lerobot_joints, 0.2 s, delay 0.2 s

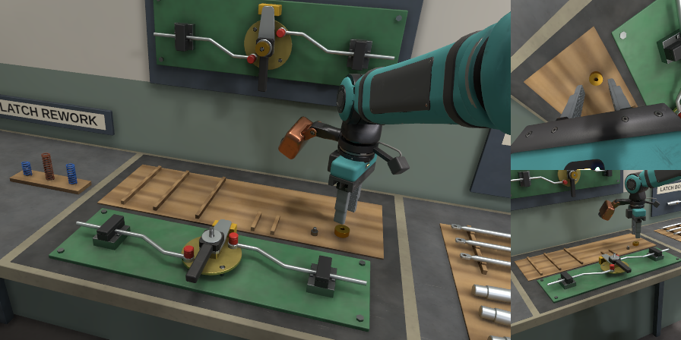R joints -17 -7 117 0 69 -52, 544 153 58, 0 0 -100, -93 36 0, 44. Camera -165 187 480, 87 18 -45, 23 -97 5
{"j1.pos": -17.5, "j2.pos": -6.9, "j3.pos": 117.2, "j4.pos": 0.1, "j5.pos": 69.2, "j6.pos": -51.6, "grip.pos": 40}

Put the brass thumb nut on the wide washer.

{"j1.pos": -17.5, "j2.pos": -6.2, "j3.pos": 118.9, "j4.pos": 0.1, "j5.pos": 66.9, "j6.pos": -51.6, "grip.pos": 40}
